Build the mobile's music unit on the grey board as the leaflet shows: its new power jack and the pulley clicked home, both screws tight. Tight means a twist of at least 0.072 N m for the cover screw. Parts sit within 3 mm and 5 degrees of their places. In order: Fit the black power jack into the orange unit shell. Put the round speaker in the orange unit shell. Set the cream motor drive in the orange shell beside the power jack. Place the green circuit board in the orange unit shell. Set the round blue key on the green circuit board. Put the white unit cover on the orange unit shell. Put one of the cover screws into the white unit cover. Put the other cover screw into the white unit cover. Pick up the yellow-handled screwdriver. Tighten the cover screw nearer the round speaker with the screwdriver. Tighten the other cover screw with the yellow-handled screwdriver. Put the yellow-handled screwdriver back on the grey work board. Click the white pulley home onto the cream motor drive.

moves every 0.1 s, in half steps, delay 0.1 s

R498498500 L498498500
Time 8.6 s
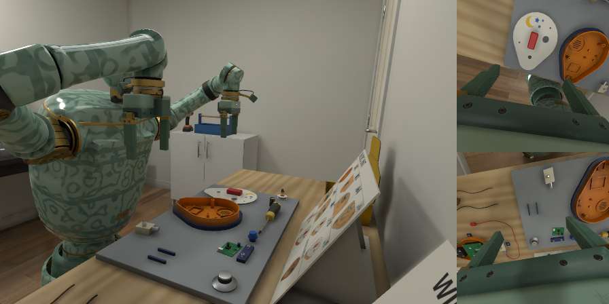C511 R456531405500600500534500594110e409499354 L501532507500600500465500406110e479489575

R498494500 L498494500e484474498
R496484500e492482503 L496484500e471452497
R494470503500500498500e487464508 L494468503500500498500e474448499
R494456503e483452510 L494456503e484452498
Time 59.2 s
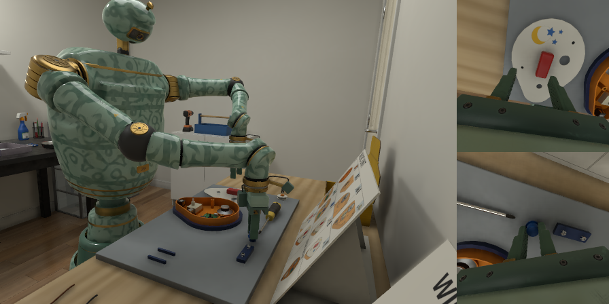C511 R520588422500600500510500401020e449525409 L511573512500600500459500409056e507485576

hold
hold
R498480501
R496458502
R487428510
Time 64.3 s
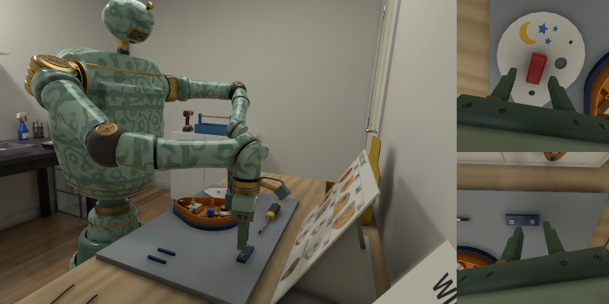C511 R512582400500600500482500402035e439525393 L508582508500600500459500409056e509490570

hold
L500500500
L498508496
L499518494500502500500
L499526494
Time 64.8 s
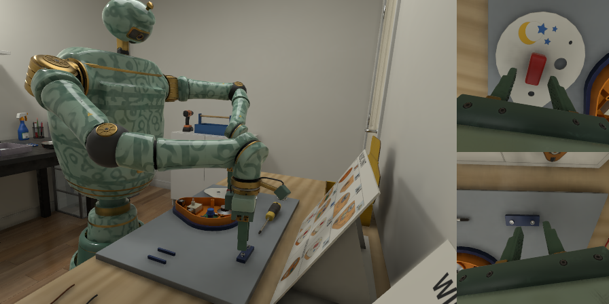C511 R512582400500600500482500402035e439525393 L508583507500600500459500409056e509490569

L499528498
L498524501
L498514501
L498506501
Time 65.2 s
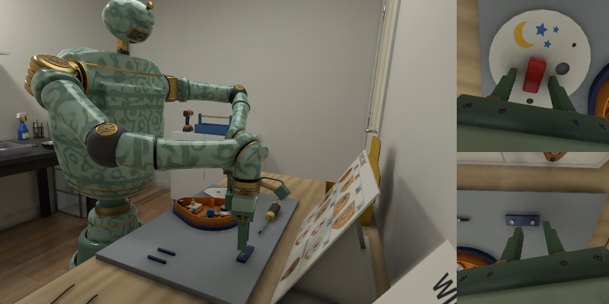C511 R512582400500600500482500402035e439525393 L508589506500600500459500409056e510494567

hold
hold
L500498500500500500460
L500498500500500500460
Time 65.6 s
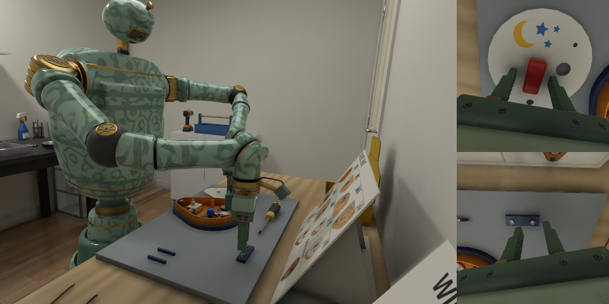C511 R512582400500600500482500402035e439525393 L508589507500600500459500409050e510495567

L500498500500500500465
hold
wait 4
L499482498
L498460496
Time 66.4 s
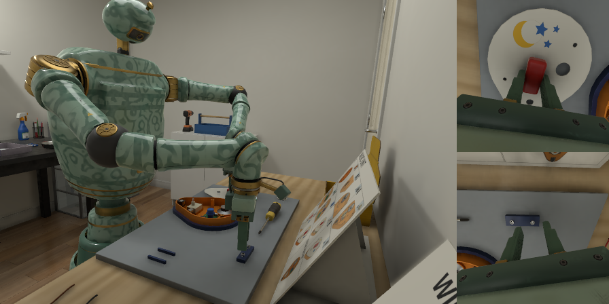C511 R512582400500600500482500402035e439525393 L508589507500600500459500409027e510494567

L495428489
L487408473
L474420439
L460448406
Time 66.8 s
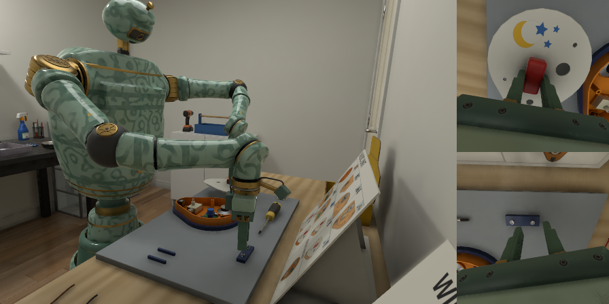C511 R512582400500600500482500402035e439525393 L508579505500600500459500409027e510487568

L454474387
L450492384
L448500385
L449506387
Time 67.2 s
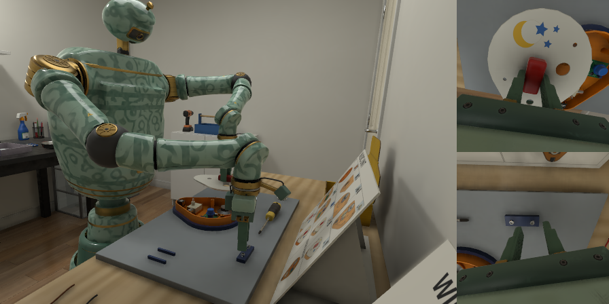C511 R512582400500600500482500402035e439525393 L499569482500600501459501409027e512482545

L457522403497498499500
L468538427
L482540462
L494532487
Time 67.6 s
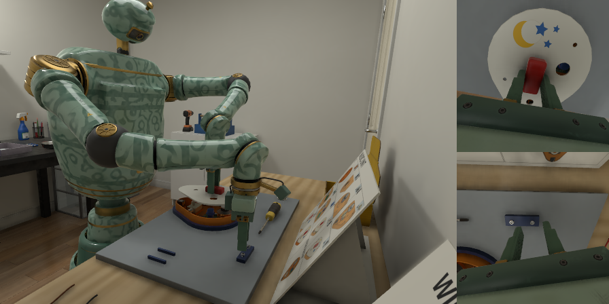C511 R512582400500600500482500402035e439525393 L490574462500600501459501409027e509486523

L500518500498500501500
hold
hold
hold
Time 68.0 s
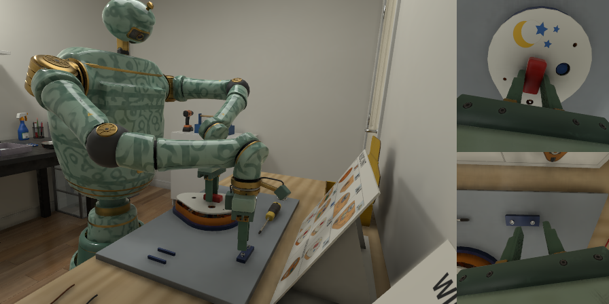C511 R512582400500600500482500402035e439525393 L489578460500600500459500409027e509490521

L498500501
L498502501
L497504499
L497506499
L498508501
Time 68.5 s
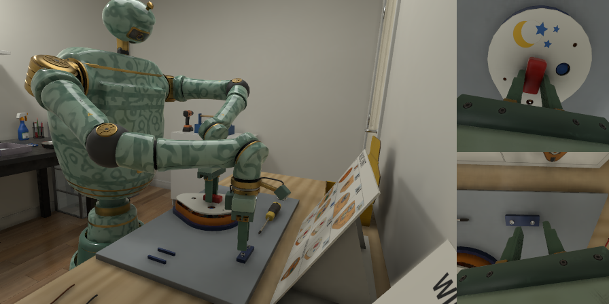C511 R512582400500600500482500402035e439525393 L489579460500600500459500409027e509490521

L499508503
L500508500
L500508500
L498508501
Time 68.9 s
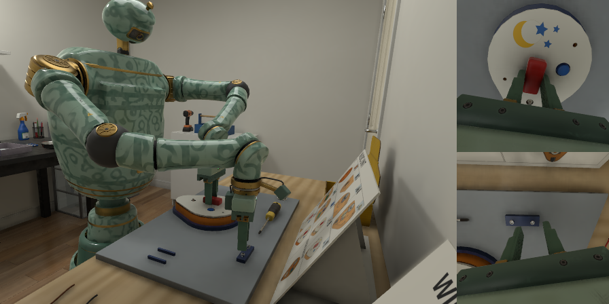C511 R512582400500600500482500402035e439525393 L489581460500600500459500409027e509492521

hold
L498506501499502503500
hold
hold
L498504501
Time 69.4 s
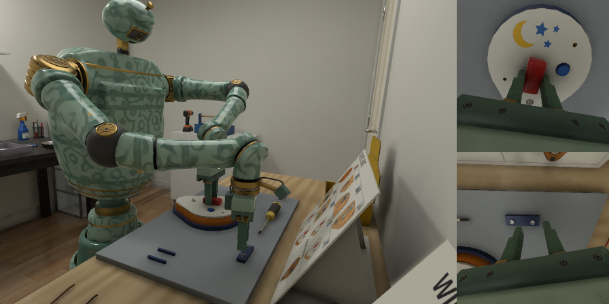C511 R512582400500600500482500402035e439525393 L489581460501600501459501409027e508492520

L496500500
L496498500
hold
L500500500
L500504500
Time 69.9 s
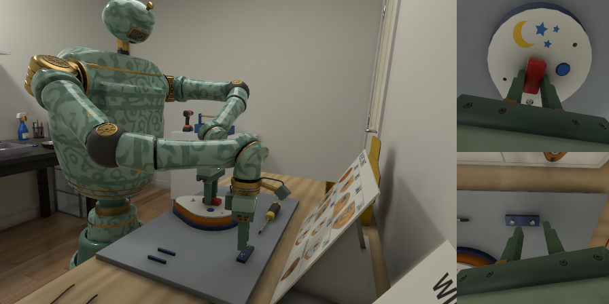C511 R512582400500600500482500402035e439525393 L489581460500600500458500409027e509492520

L498504501
L498502501
hold
hold
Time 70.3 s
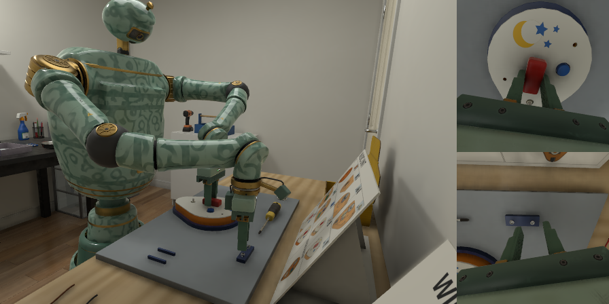C511 R512582400500600500482500402035e439525393 L489582460500600500458500409027e509493520

R498508501500498500500 L498500501500500500511
R499518503501496502500
R499528503
R501530502500498500500 L500496500
R498524501 L500482500
